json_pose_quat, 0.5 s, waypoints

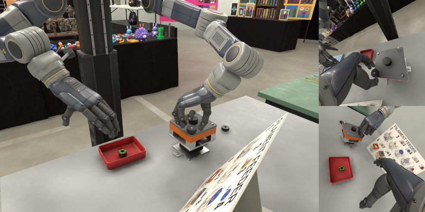R 440 -220 168, 0 0 -100, 73 68 0, 96, tips 16 -24 117, 21 117 118, 4 118 119, -12 118 115, -28 115 95. L 525 49 133, 0 0 -100, 86 51 0, 36, tips 15 -21 124, 23 -72 125, 6 -72 125, -10 -40 66, -21 -39 59. Base. Camera 955 -346 472, -75 49 -44, 55 84 0
{"right": {"position": [0.440, -0.220, 0.168], "rotation": [0.000, -0.398, -0.917, 0.001], "gripper": 0.096, "thumb": [0.016, -0.024, 0.117], "index": [0.021, 0.117, 0.118], "middle": [0.004, 0.118, 0.119], "ring": [-0.012, 0.118, 0.115], "little": [-0.028, 0.115, 0.095]}, "left": {"position": [0.525, 0.049, 0.133], "rotation": [0.002, -0.495, -0.869, -0.001], "gripper": 0.036, "thumb": [0.015, -0.021, 0.124], "index": [0.023, -0.072, 0.125], "middle": [0.006, -0.072, 0.125], "ring": [-0.010, -0.040, 0.066], "little": [-0.021, -0.039, 0.059]}, "base": [0.000, 0.000, 0.000]}

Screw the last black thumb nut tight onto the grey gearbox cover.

{"right": {"position": [0.439, -0.219, 0.168], "thumb": [0.016, -0.024, 0.116], "index": [0.021, 0.117, 0.117], "middle": [0.004, 0.117, 0.119]}, "left": {"position": [0.508, 0.112, 0.155], "rotation": [0.002, -0.363, -0.932, -0.001], "thumb": [0.016, -0.021, 0.124], "middle": [0.006, -0.073, 0.125]}}
